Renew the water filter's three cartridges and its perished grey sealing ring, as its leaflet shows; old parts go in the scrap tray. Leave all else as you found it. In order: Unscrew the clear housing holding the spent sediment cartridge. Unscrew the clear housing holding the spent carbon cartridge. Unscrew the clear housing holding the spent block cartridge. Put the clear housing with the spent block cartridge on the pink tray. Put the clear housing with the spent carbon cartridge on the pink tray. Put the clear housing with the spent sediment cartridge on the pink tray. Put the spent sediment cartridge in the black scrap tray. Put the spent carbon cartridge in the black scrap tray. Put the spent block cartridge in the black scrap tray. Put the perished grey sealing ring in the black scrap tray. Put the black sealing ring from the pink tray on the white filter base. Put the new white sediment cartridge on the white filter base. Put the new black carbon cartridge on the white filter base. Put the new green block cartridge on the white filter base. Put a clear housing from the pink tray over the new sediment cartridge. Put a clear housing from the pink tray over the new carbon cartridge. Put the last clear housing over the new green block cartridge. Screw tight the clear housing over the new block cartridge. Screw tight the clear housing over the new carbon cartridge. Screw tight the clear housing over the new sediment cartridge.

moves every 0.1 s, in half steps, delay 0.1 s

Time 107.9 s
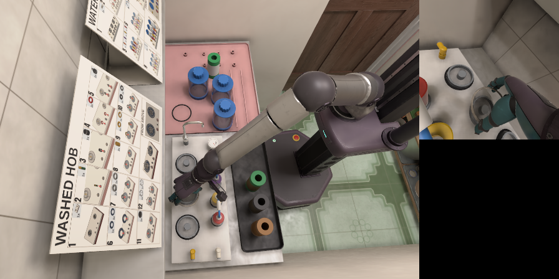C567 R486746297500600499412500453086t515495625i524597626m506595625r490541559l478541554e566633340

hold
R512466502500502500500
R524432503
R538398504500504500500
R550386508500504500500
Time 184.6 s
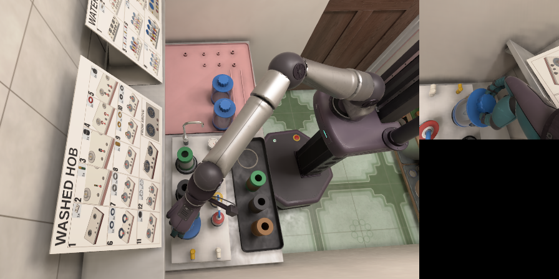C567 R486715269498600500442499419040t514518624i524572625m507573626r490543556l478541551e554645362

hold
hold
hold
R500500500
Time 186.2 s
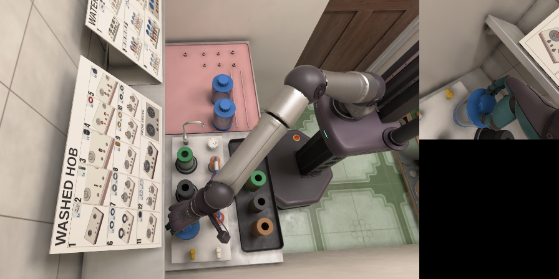C567 R485719269501600500403501477040t514517624i524572625m507572626r490543556l478541551e566636339

R502498500502622502500
R504498500502596502500
R504494498502558502500
R504490500
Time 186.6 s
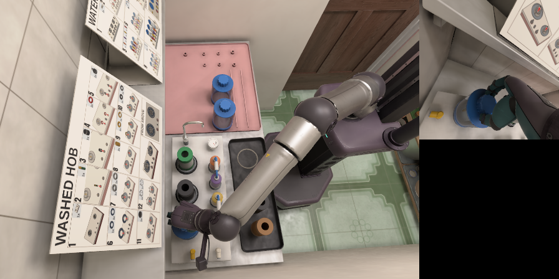C567 R485718269500600500407500536040t513517624i524571625m507572626r490543556l478541551e569644326

R504486500
R502484500t507531492i498486497
R502484498
R502484498
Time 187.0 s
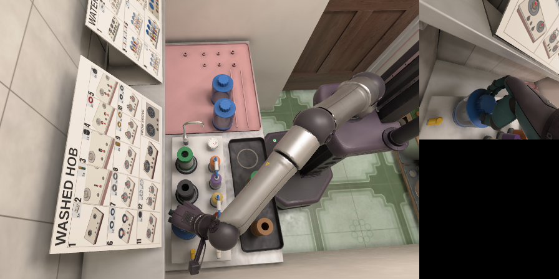C567 R485718269500600501411500545040t514517624i524572625m507572626r490543556l478541551e570647323

R502484498498500500500
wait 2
Rt504521496i498489498m500489497
R502480498t501506499i499497499m500497499
R502458500t500499500i500501500m500501500
R506438502t500497500i500503500m500503500
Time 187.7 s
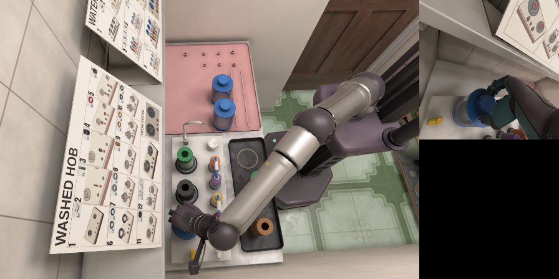C567 R485718269501600501411500546042t514517624i523573626m506574627r490543556l478541551e570646323

R527438525t500495500i500505500m500505499r500500501
R552468550t501485500i500517500m500517499r500497503l500499501e520414547
R571498577t501487500r500498506l501498505e529396563
R584520596500502500500t501492500r500499504e535398568
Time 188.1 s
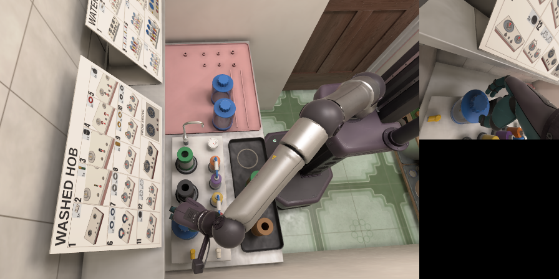C567 R489709271500600500411500545055t514511625i523580626m506580626r490542557l478541551e572638327

R590532604r500500506
R585536612502500500500l500501503
R575530619r500500504l500500503
R565520627502498500500l500500502
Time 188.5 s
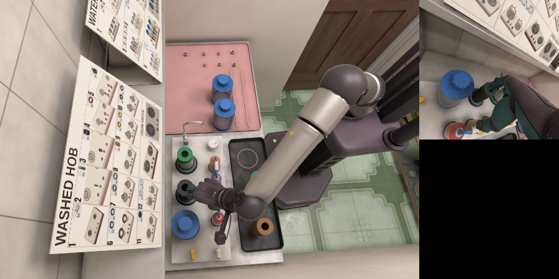C567 R502714288499600500411499546073t515502625i523591626m507591626r490540564l479540556e579621338

R547504632500496500500l500500502
R532492637500494498500r500500501l500500501e541444574
R520484641500494498500e539450576
R518482641500494500500e543454572
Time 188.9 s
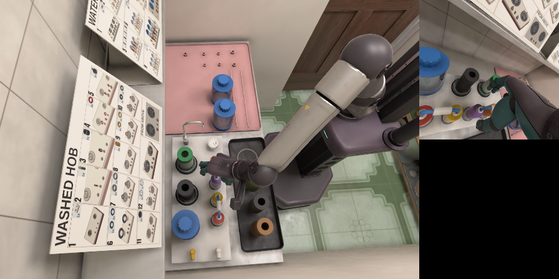C567 R511716310499600500410499544073t515503625i523591626m507591626r490540566l478540559e587609349

R522486639l501499501
R528492639500496500500
R532500639500496500500
R534506640500496500500
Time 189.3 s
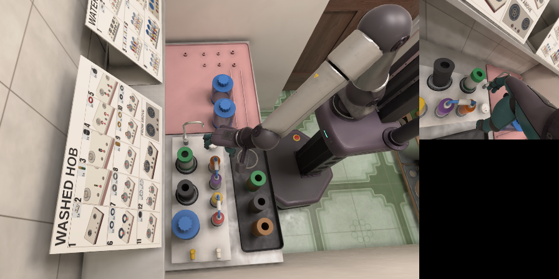C567 R515714336499600500409499541073t515503625i523591626m506591626r490540566l479539560e598600363

R530510639500496500500
R524512639500494500500
R514512641500494500500
R506512642500494500500
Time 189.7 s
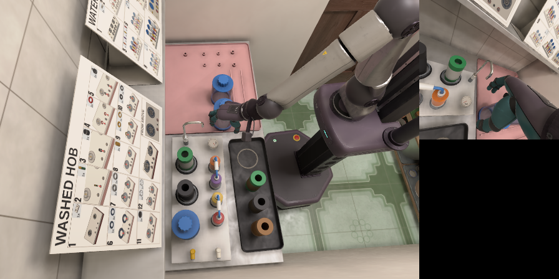C567 R519715357499600500408499538073t515503625i523591626m506591626r490540566l479539560e602598368

R500512642500494498500
R496512642500494498500e488504546
R496512642500494500500e484508553
R498514642500494500500
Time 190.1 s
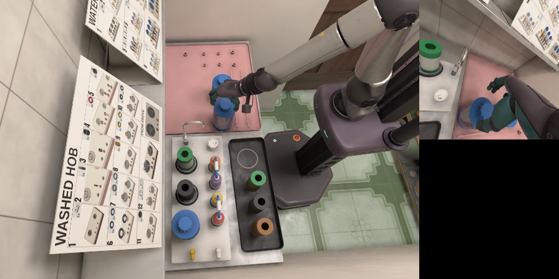C567 R519718384500600500406500534073t515503625i523591626m506591626r490540566l479539560e602598376

R502516638500494500500
R505516632500494500500
R505518614500494500500
R506516594
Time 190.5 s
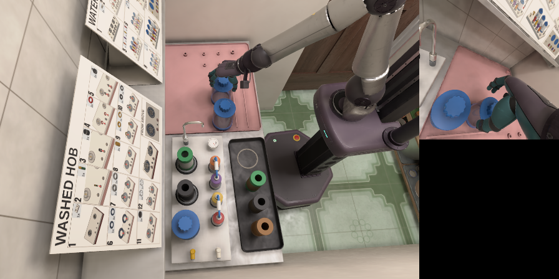C567 R519721404500600500405500531073t515503625i523591626m506591626r490540566l479539560e600600388

R506510560
hold
hold
hold
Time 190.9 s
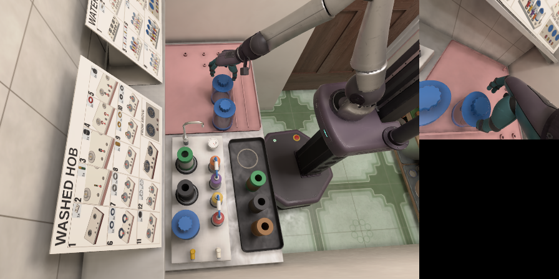C567 R519723417500600500404500529073t515503625i523591626m506591626r490540566l479539560e601603401

hold
hold
hold
R502500498
hold
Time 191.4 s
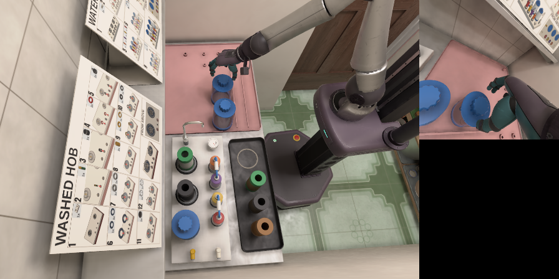C567 R519723417500600500404500529073t515503625i523591626m506591626r490540566l479539560e601603401

hold
hold
R504512498t500504500i500496500m500495500
R504526496
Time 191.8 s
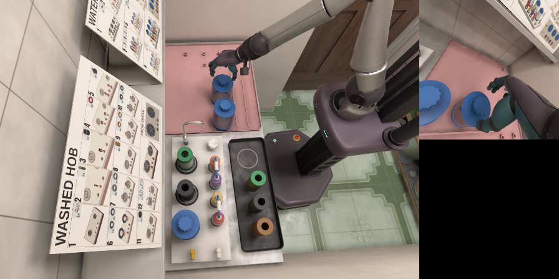C567 R519723417500600500404500529073t515503625i523591626m506591626r490540566l479539560e601603400

R504534494t500504500i500496500m500495500
R504530496t500504500i500496500m500495500
R504522500t500504500i500496500m500495500
R504516502t500504500i500496500m500495500
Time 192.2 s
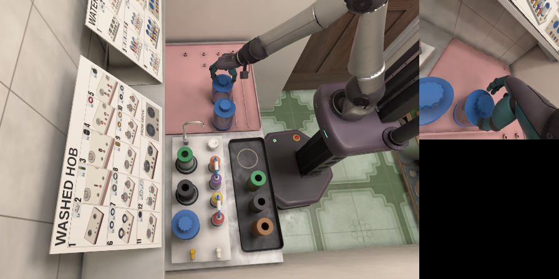C567 R520729416500600500404500529062t515508625i523585626m506584626r490540566l479539560e591604388

R504510500t500504500i500495500m500495500
Rt500504500i500495500m500495500
R502502498500498500500t500504500i500495500m500494500
Rt500504500i500495500m500494500
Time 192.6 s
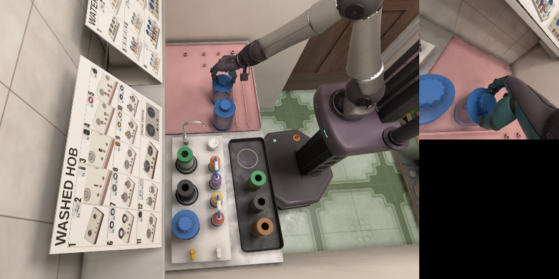C567 R520731416500600500404500529051t515512625i523579626m506578626r490540566l479539560e589605387

Rt500504500i500495500m500499500
R502500500t500504500i500495500
Rt500504500i500498500
R502498500t499500500i500500499
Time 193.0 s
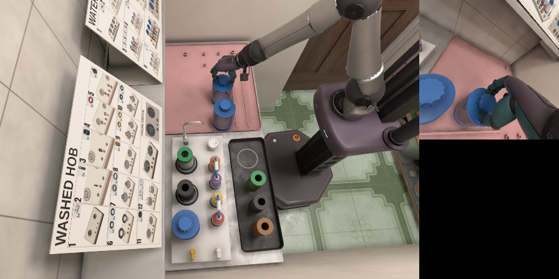C567 R520731416500600500404500529044t515517625i524575626m506576626r490540566l479539560e589605387

R504482500t500510499i500494499m500494499r500500499l500500499
R504464498t501520496i499488498m500488497r500500497l500500497
R500452500t503529492i498484497m499485495l501500497
R492448500r500500497
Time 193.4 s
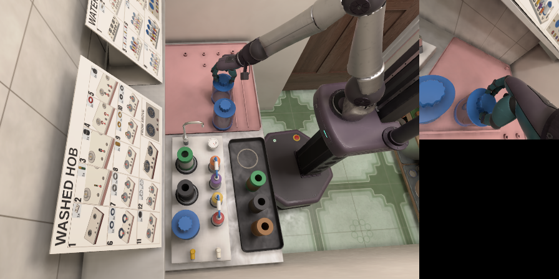C567 R520728416501600500404501529041t515518625i524574625m506574626r490540565l479539558e592604389

R486448501t503529492i498483496m499485495r500500497l501501497
R484448499500498502500
R484452495r500500497
R484456493t502529492r500500497l500500498
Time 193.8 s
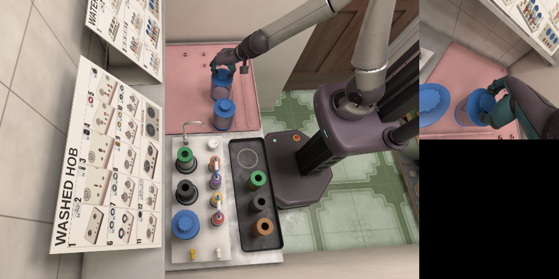C567 R518718416500600500404500528040t515519624i524573625m505573625r490540561l479540555e606603406

R478448489500498502500
R461428482500496502500r500501497l500500498
R445404470500494504500
R440392455502492504500
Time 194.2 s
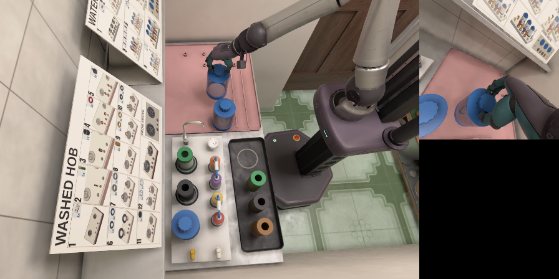C567 R511708413499600500404499527040t515519624i524573625m505573625r490541558l479540552e610603410

R448390440502490504500r500501499l500501499
R461394426502490504500
R474398413500490504500
R484404403500490504500m501486496r500501499l500501499e515482467
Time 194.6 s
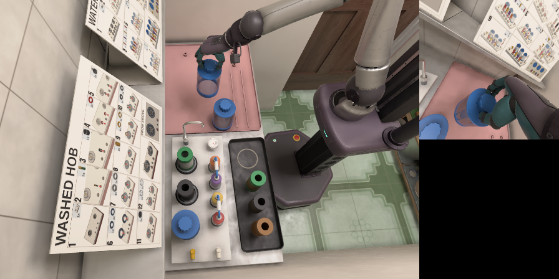C567 R504692404497600501402497522040t515519624i524573625m505573625r490542557l478541552e612602408

R492408396500490504500e515482465
R497416390500492504500e512484462
R497422386500492504500
R497428384502490504500
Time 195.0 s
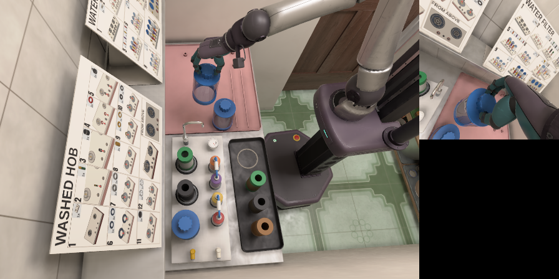C567 R502677386495600501402494517040t515519624i524573625m507574625r490542556l478542551e615599402

R495436380502490502500
R493446376500490502500
R489458371500490504500e467502477
R487476369500490504500e455508480
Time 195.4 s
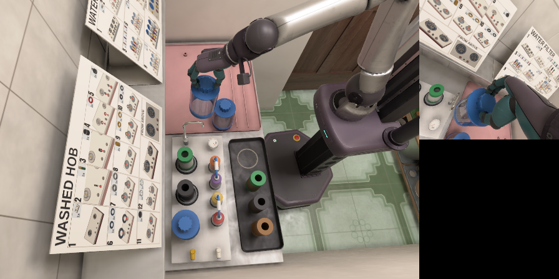C567 R500666365493600501401493511040t515519624i524573625m507574625r490542556l478542551e614597395

R485494367500488504500e443512480
R483512369500488504500e433518475
R483526369500488504500e427522471
R483536373500488504500e423526465
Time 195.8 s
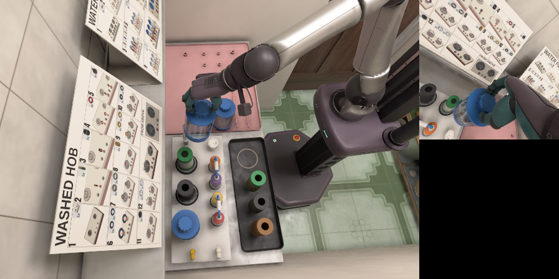C567 R497666342491600501400491504040t515519624i524573625m507574625r490542556l478542551e605599391

R481542375500490504500e422530459
R479546377498490506500e420534453
R479550377498490506500e422538447
R481554379498488506500e424542443
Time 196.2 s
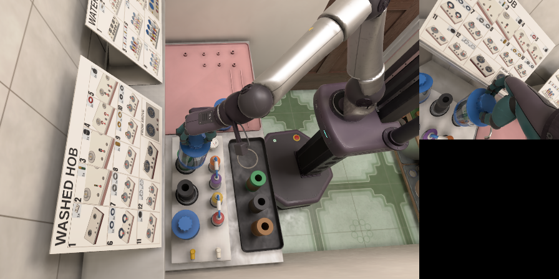C567 R493674321489599500401489498040t515519624i524573625m507574625r490542556l478542551e591604385

R482562391500484504500
R485576417502476504500
R492590446502468504500
R497600476504460502500
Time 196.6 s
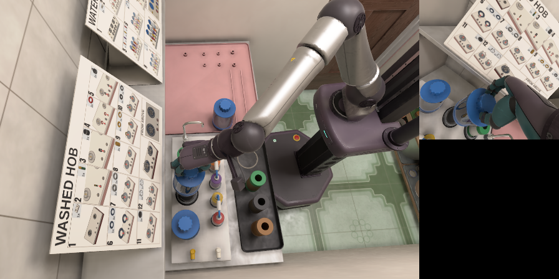C567 R490686303487599500402487487040t515519624i524573625m507574626r490542556l478542551e579611376

R500604492504456500500e455544518
R496604502504456498500e447554530
R490596504504458494500
R482576503502464488500
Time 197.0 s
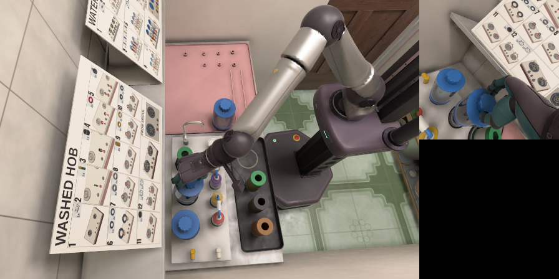C567 R489704300488599499408488463040t515519624i524573625m507574626r490542556l478542551e571618377

R478556501501472484500
R476536501501480482500
R480522501501488484500
R488510502
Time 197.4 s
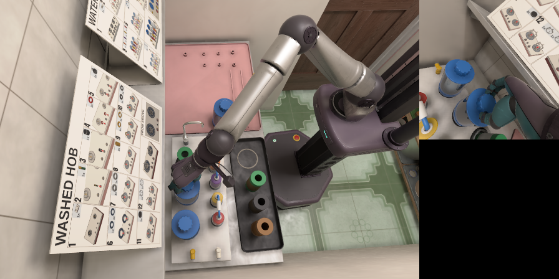C567 R485714300497600500414497448040t515519624i524573625m507574626r490542556l478542551e561631382

hold
hold
Rt504529491r499501499
hold
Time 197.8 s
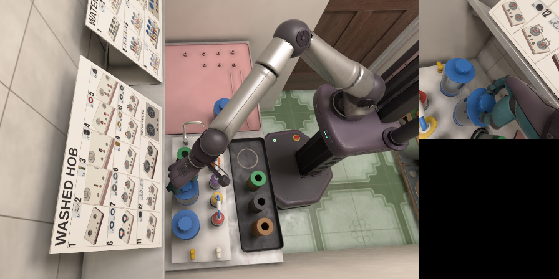C567 R484715300500600500415500447040t515519624i524573625m507574626r490542556l478542551e559635383

hold
hold
R502496504
hold
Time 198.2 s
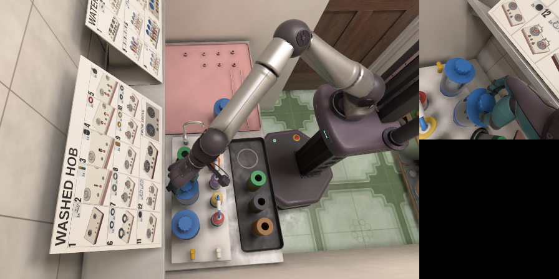C567 R484715300500600500415500447040t517519624i524573625m507573625r490543556l478542551e559635383

R502494504
hold
Rt501529492
hold
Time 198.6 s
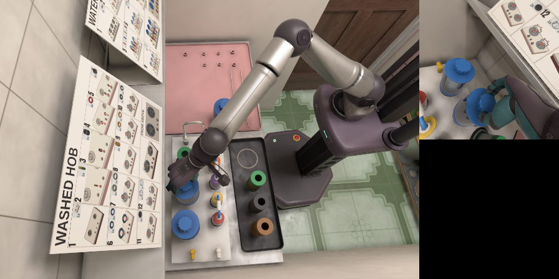C567 R484715300500600500415500447040t517519624i524573625m507573625r490543556l478542551e559635383

hold
R500500502
R498504504
R498510504
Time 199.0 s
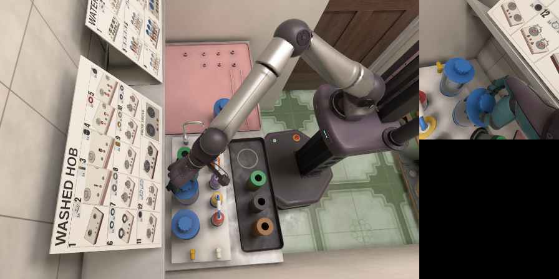C567 R484715300500600500415500447040t516519624i524573625m507573626r490543556l478542551e559635383

R500512504
R502512502
R504510502500504500500
R504508502500534500500
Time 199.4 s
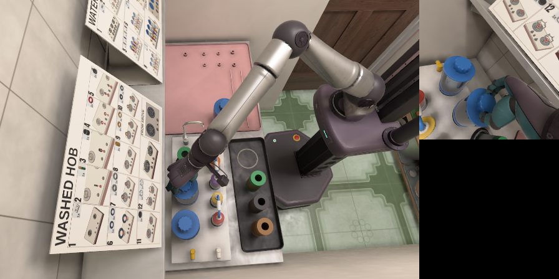C567 R484718300500600500415500447040t516519624i524573625m507573626r490543556l478542551e558636383

R502504502500568500500e521460421
R502502502502598500500
R500500502502618500500
R500500502502632500500e511508372
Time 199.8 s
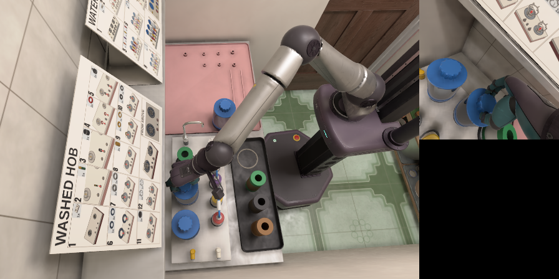C567 R484718300501600500401500484040t515519624i524573625m507573625r490543556l478542551e561630373

R500500502502638502500
R500500502502638502500
R502500502502634500500t505530492i497485497
R502498502502618500500e482602399
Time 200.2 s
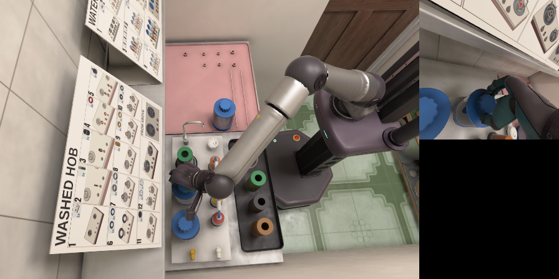C567 R483718300500600499426500567040t513517624i524572625m507573625r490543556l478542551e562637347

R504496502502578500500
R504494502500540500500
R502488502t507531491
R502484502
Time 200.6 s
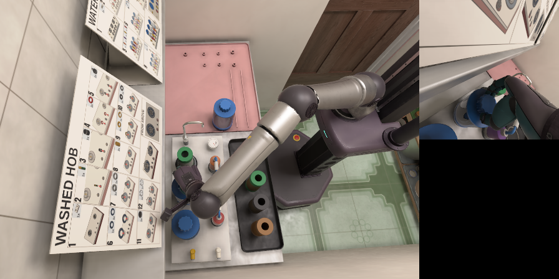C567 R484718301499600500452500588040t514518624i523572626m506573626r490543556l478542551e561646339

hold
hold
R502484502t505528493i498486496m500488495
R500480502t502513498i499493499m500494498
R500458502t500499500i500501500m500501500
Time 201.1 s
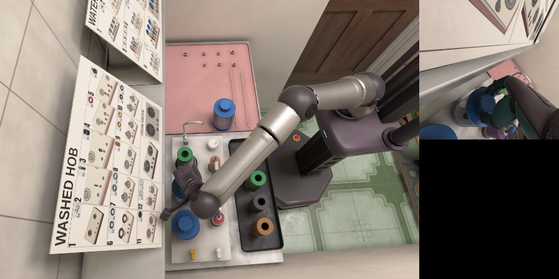C567 R484718300500600500453500588040t515518624i523573626m506573626r490543556l478542551e561646339

R504432506500498500500t500497500i500502500m500502500
R523422527500492500500t500496500i500504500m500504500
R546444554500484498500t500489500i500513500m500512500r500499502l500499501
R565470583500476500500t500486500i500516500m500516500r500498506l501498505
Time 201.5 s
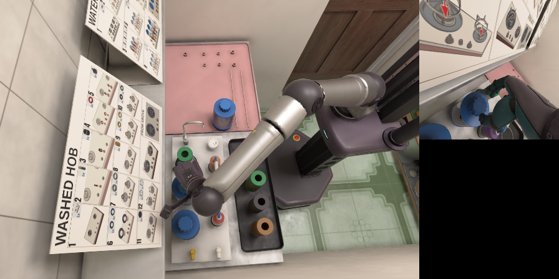C567 R486707304499600500450499586051t515513624i523579626m506579626r490543556l478541551e564636344

R578490603500470500500t500489500m500512499r500499505l500499504e550386610
R583504616500466500500i500506499r500499503l500500505e561394613
R581508619500462498500t500499500r501498504l501499504e570404607
R581506621502460498500l501499504e580412597
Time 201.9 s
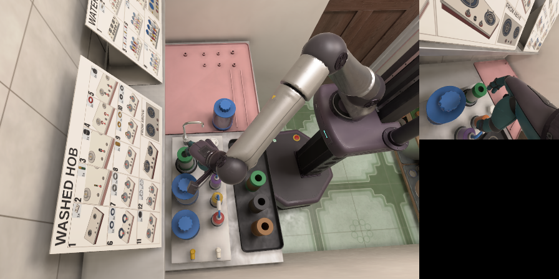C567 R499706322499600500434499575074t515502624i523591625m506591625r490541562l478540557e574617363

R579508621502460498500r500499503e588422588
R577510623502460500500r500500502e595432578
R573516625500462500500l500500501
R563522627500460500500r500501501
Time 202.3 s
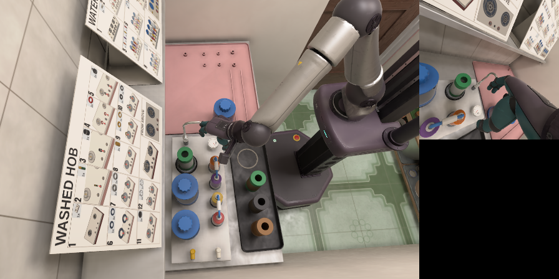C567 R512708343498600501418498557073t515503624i523591625m506591625r490539565l479539559e589604377

R553530628500460498500r500501501
R539538632500458498500
R529544631500460498500
R523548631498460498500e522498547
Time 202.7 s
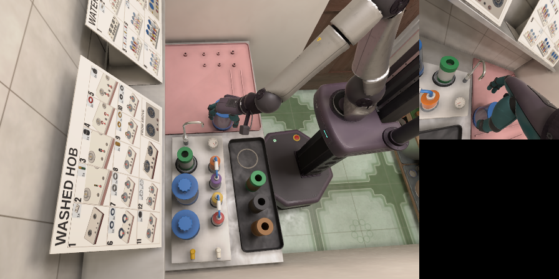C567 R519714365499600501407499536073t515503624i523591625m506591625r490540566l479539560e601599384

R519548625498460498500e510504552
R518542609498466498500
R514532587500472498500
R510518552500484500500
